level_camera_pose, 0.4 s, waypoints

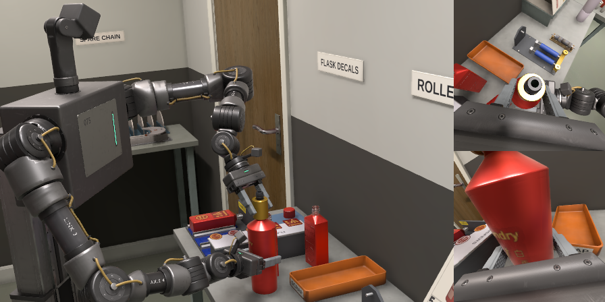R 60 760 1521, 70 20 68, 69 0 -72, 77. L 52 610 1514, 41 77 -49, -77 0 -64, 52. Base. Camera 1738, -2 28 96, 100 7 0
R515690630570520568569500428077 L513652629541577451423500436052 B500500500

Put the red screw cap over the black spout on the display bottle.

R515690630570521568569500428071 L512651630542577452425499433060
